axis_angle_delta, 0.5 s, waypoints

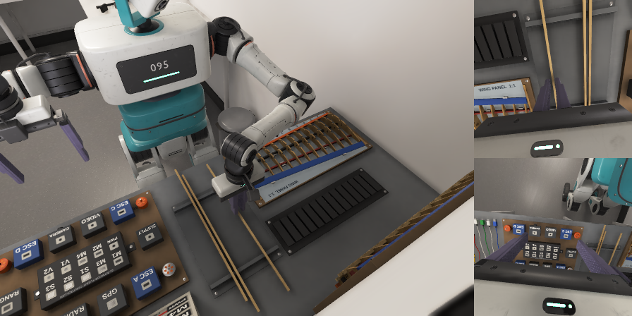R 270 -316 1052, 0 0 -100, 0 100 0, 128. L 471 68 851, 0 0 -100, 4 -100 0, 13. Base. Camera 799 -117 1535, -56 30 -77, 47 88 1

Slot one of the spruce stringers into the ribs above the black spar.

right position: 0.0 0.0 0.0
left position: 0.1 0.0 -2.0; rotation: -0.71 -0.58 -0.41 0.4
base: 0.0 0.0 0.0
